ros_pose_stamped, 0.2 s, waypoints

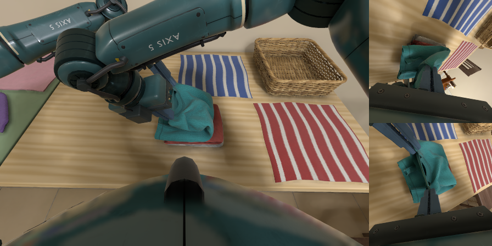R 370 40 121, 30 -44 -85, -15 -90 41, 2. L 481 38 124, -28 -60 -75, 20 -80 56, 4. Base. Head 0 52. Camera 104 0 428, 62 0 -79, 0 -100 0
right_pose: {position: {x: 0.3695, y: 0.0397, z: 0.1213}, orientation: {x: 0.961, y: -0.040, z: 0.163, w: 0.221}}
right_gripper: {position: 0.0023}
left_pose: {position: {x: 0.4806, y: 0.0383, z: 0.1242}, orientation: {x: 0.934, y: 0.052, z: -0.170, w: 0.310}}
left_gripper: {position: 0.0037}
base: {forward: 0.0000, left: 0.0000, turn_left: 0.000}
head: {pan: -0.001, tilt: 0.906}

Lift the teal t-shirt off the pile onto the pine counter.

right_pose: {position: {x: 0.3686, y: 0.0345, z: 0.1314}, orientation: {x: 0.961, y: -0.041, z: 0.156, w: 0.226}}
right_gripper: {position: 0.0056}
left_pose: {position: {x: 0.4803, y: 0.0338, z: 0.1353}, orientation: {x: 0.938, y: 0.052, z: -0.161, w: 0.303}}
left_gripper: {position: 0.0000}
head: {pan: 0.001, tilt: 0.906}
